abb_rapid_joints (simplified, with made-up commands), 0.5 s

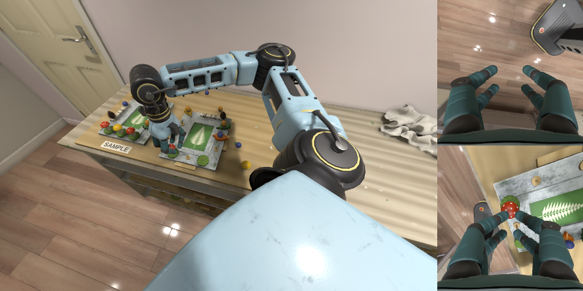R joints 96 50 -92 116 -85 91 -35, 418 -163 944, 0 0 -100, 19 -98 0, 8, tips 18 -9 131, 19 16 131, -19 13 131, -19 -13 131. L joints 123 105 -108 130 93 -106 66, 311 401 970, 0 0 -100, -78 -63 0, 39, tips 19 27 131, 19 -28 131, -19 -28 131, -19 28 131. Torso joints 649. Base. Head -47 53. Camera 103 -53 1341, 41 -44 -80, -73 -68 0
T_ROB_R: MoveAbsJ [96.3,50.5,-91.9,116.3,-85.4,90.7,-34.9], v10, fine, tool0;
T_ROB_R: g_MoveTo 8.5;
T_ROB_R: Set_thumb [18.1,-9.1,131.4];
T_ROB_R: Set_index [18.6,15.5,130.8];
T_ROB_R: Set_middle [-18.6,13.3,131.1];
T_ROB_R: Set_ring [-18.6,-13.3,131.1];
T_ROB_L: MoveAbsJ [123.2,105.2,-108.0,130.5,93.0,-106.2,65.9], v10, fine, tool0;
T_ROB_L: g_MoveTo 39.2;
T_ROB_L: Set_thumb [19.0,27.5,131.2];
T_ROB_L: Set_index [18.6,-27.9,131.1];
T_ROB_L: Set_middle [-18.6,-27.8,131.0];
T_ROB_L: Set_ring [-18.6,28.1,130.7];
Set_torso [649.2];
Set_base [0.0,0.0,0.0];
Set_head [-47.0,53.2];

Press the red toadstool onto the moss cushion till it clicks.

T_ROB_R: MoveAbsJ [96.0,50.4,-92.1,116.4,-85.7,90.4,-34.7], v10, fine, tool0;
T_ROB_R: g_MoveTo 0.1;
T_ROB_R: Set_thumb [18.6,-3.2,130.9];
T_ROB_R: Set_index [18.6,9.3,130.8];
T_ROB_R: Set_middle [-18.6,5.6,131.1];
T_ROB_R: Set_ring [-18.6,-5.6,131.1];
T_ROB_L: g_MoveTo 39.4;
T_ROB_L: Set_thumb [19.0,27.7,131.2];
T_ROB_L: Set_index [18.6,-28.1,131.5];
T_ROB_L: Set_middle [-18.6,-27.4,131.0];
T_ROB_L: Set_ring [-18.6,28.2,130.6];
